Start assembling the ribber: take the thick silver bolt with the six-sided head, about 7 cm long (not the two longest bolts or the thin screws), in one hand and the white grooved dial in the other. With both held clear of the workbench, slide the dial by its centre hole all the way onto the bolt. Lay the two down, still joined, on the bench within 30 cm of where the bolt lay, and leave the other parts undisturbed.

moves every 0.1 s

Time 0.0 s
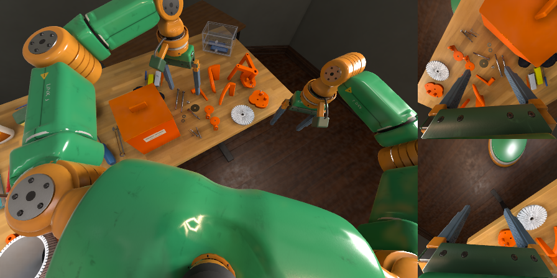C566 R569611311500600499403500526080e586554263 L480592335500600500403500525080e441539302

R500500499 L500500499
L502500498500498500500
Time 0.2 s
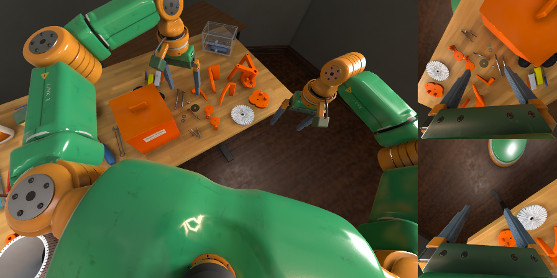C566 R569611311500600499403500526080e586554263 L480592335500600500403500525080e441539302

L506501498500496499500
L514503498501493497500
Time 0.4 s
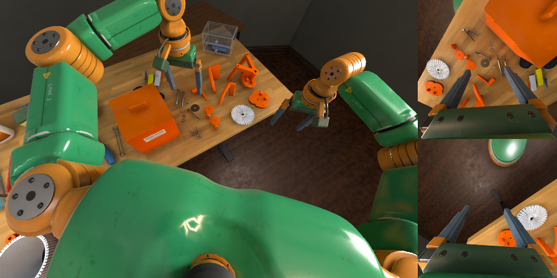C566 R569611311500600499403500526080e586554263 L482593335501600500402501521080e442539303

L522504498501488496500
L526504498502485496500
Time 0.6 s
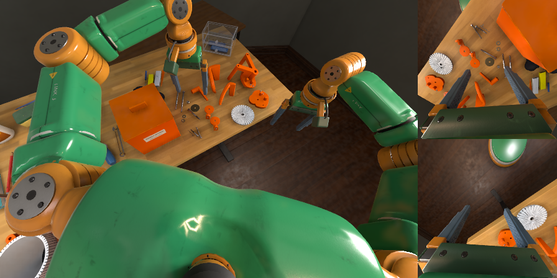C566 R569611311500600499403501526080e586554263 L487594335504600501401504511080e444540303

L528505498502484495500
L530506498502484494500
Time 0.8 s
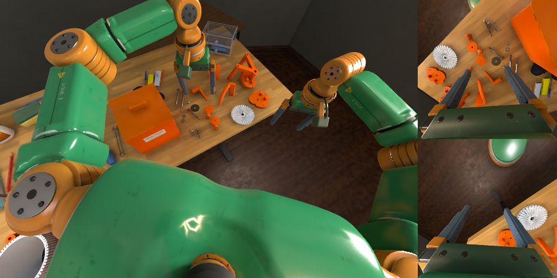C566 R569611311500600499403501526080e586554263 L493595334507600503400507498080e446541304

L529505498501484494500
L529505498501484494500
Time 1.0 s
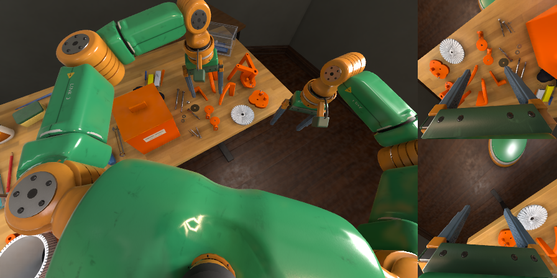C566 R569611311500600499403501526080e586554263 L500596334511599505402511486080e450542305

L530506498502483494500
L530505498502483495500
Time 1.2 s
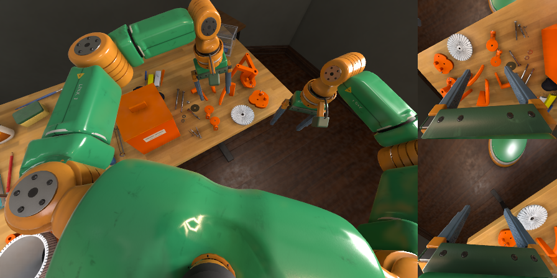C566 R569611311500600499403501526080e586554263 L507597334513599508405515474080e453543305

L529505498502483495500
L529505498502483494500
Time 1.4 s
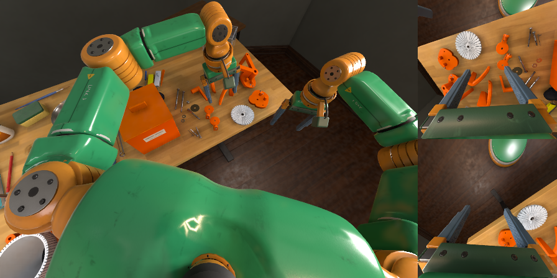C566 R569611311500600499403501526080e586554263 L513599334515598511409518462080e457544305

L529505498502484494500e518502500
L528505499502484494500e520501499
